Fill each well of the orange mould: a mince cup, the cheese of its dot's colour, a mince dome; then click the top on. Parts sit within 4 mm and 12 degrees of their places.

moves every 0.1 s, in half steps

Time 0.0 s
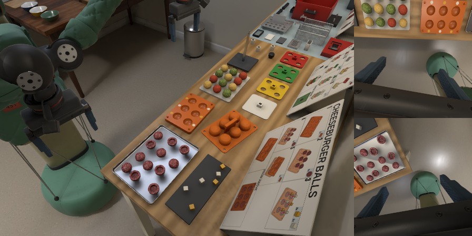C549 R431615331500600500424500435110e321580272 L505615458500600500424500435110e442580566

R496498501 L496496501
B503498500
B511495500
B521490500
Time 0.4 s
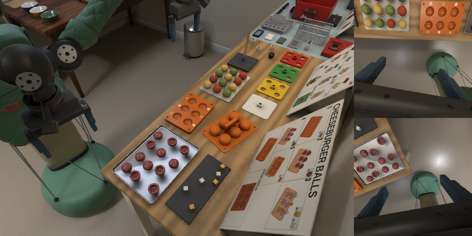C549 R431615329500600500424500435110e321580270 L506614456500600500424500435110e443580564

R500500492 B528486500
B531485500
B527487499
B519491499
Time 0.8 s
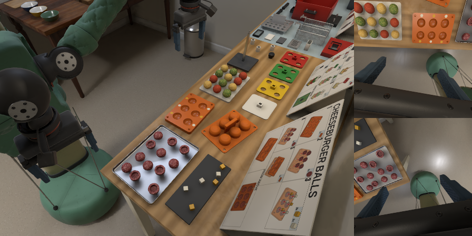C549 R435616314500600501424500435110e324580258 L510615441500600501424500435110e446580551

hold
hold
hold
hold
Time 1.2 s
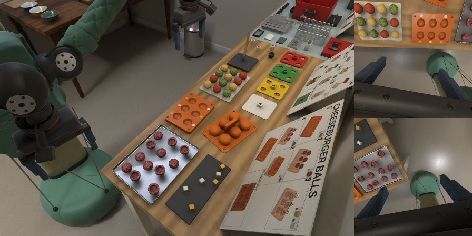C549 R434615316500600500424500435110e325579256 L509615443500600500424500435110e446580550

hold
hold
hold
hold
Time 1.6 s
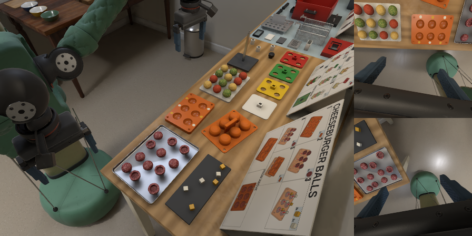C549 R435615314500600500424500435110e325580256 L510615441500600500424500435110e447580549

hold
hold
L497498497500500500460
L495506487500498500460
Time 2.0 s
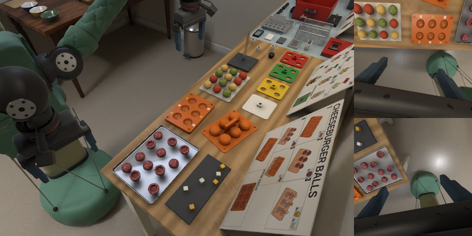C549 R435615315500600500424500435110e325580256 L509615441500600500424500435093e447580549

L489516474500498500460
L483532455500496500463
L481542439500496498500
L478550427500494498500
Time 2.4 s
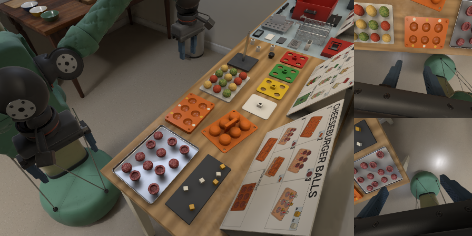C549 R435615315500600500424500435110e325580256 L507623431500600500426500433046e452580545

L474556420500494500500
L472560414500494500500e560494442
L472560414500494500500e556486436
L473558416498492500500e553480431
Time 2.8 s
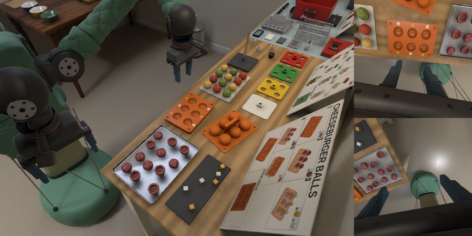C549 R435615315500600500424500435110e325580256 L501636413500600501429501430046e462578535

L473558416498492500500e551474425
L474560414498492499500e549466416
L475560416498494499500e544464411
L473560416498494500500
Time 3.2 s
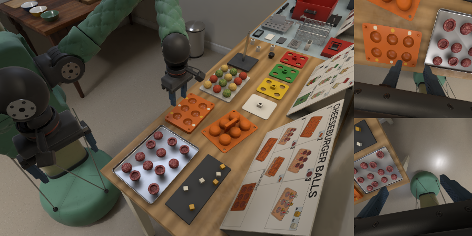C549 R435615315500600500424500435110e325580256 L497649396500600501433501426046e470571519

L473562416498494500500
L475564418498494499500
L476566421498494499500
L480560435498494500500
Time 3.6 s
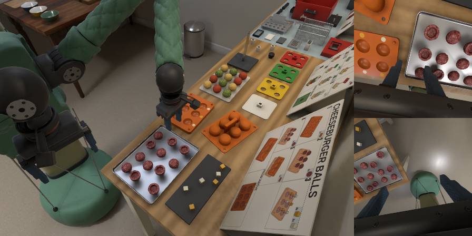C549 R435615315500600500424500435110e325580256 L492663379500600501436501423046e477563499

L483554449498494500500
L490544468
L493532481
L497514495
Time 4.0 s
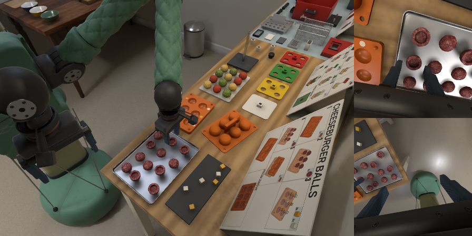C549 R435615315500600500424500435110e325580256 L490672373500600501438500422046e481562487

L498502499
L498496500500498500500
hold
hold
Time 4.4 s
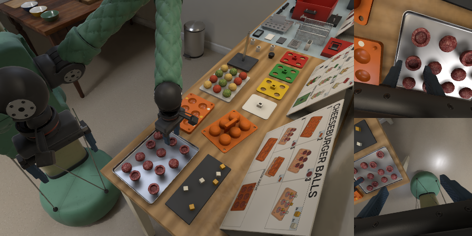C549 R435615315500600500424500435110e325580256 L490672373500600501439500421046e481562487

hold
hold
L496496501
L494494501
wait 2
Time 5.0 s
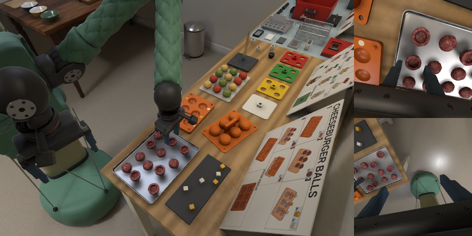C549 R435615315500600500424500435110e325580256 L490672373500600501439500421046e481562487

hold
L496504501
L496514501500500498500
L496520499
L496520499
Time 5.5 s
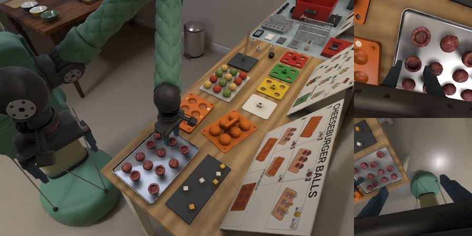C549 R435615315500600500424500435110e325580256 L490675373500600500439501421046e481562486

L496512501
L498504500
L498498500
hold
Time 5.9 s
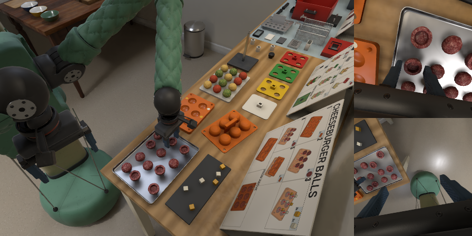C549 R435615315500600500424500435110e325580256 L489677373500600500439500421046e482563485

L498496500500500500487
hold
hold
hold
L496496501
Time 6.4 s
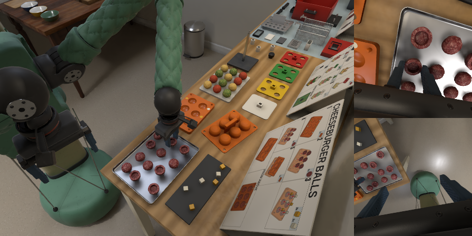C549 R435615315500600500424500435110e325580256 L490677373500600500439500421035e482563485

hold
L496496501500500500496
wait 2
L498482500
L501466504
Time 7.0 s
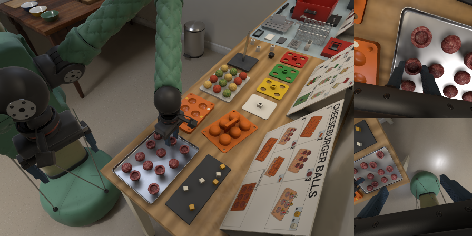C549 R435615315500600500424500435110e325580256 L490675373500600500439500421035e482563485

L511454520
L522454540
L538468563
L551484580e492540576
